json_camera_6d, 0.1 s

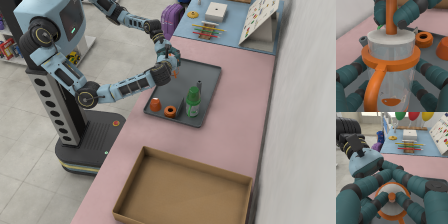R 15 -252 1316, 20 -50 85, 98 14 -14, 0, tips 19 -6 131, 19 8 130, -19 11 132, -19 -12 132. L 20 -223 1402, 44 89 -15, -90 44 -2, 51, tips 19 32 130, 19 -35 131, -19 -34 131, -19 32 131. Base. Camera 1060, -1 -64 -77
{"right": {"position": [0.015, -0.252, 1.316], "rotation": [0.048, -0.856, -0.515, 0.979, 0.142, -0.145], "gripper": 0.000, "thumb": [0.019, -0.006, 0.131], "index": [0.019, 0.008, 0.130], "middle": [-0.019, 0.011, 0.132], "ring": [-0.019, -0.012, 0.132]}, "left": {"position": [0.020, -0.223, 1.402], "rotation": [-0.047, -0.144, -0.988, -0.899, 0.438, -0.021], "gripper": 0.051, "thumb": [0.019, 0.032, 0.130], "index": [0.019, -0.035, 0.131], "middle": [-0.019, -0.034, 0.131], "ring": [-0.019, 0.032, 0.131]}, "base": [0.000, 0.000, 0.000]}

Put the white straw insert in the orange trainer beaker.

{"right": {"position": [0.015, -0.252, 1.315], "rotation": [0.049, -0.856, -0.515, 0.979, 0.142, -0.144], "gripper": 0.037, "thumb": [0.019, -0.029, 0.133], "index": [0.019, 0.033, 0.132], "middle": [-0.019, 0.033, 0.132], "ring": [-0.019, -0.034, 0.132]}, "left": {"position": [0.020, -0.223, 1.401], "rotation": [-0.048, -0.146, -0.988, -0.899, 0.438, -0.021], "gripper": 0.036, "thumb": [0.019, 0.003, 0.121], "index": [0.019, 0.012, 0.110], "middle": [-0.019, 0.012, 0.110], "ring": [-0.019, -0.012, 0.111]}, "base": [0.000, 0.000, 0.000]}
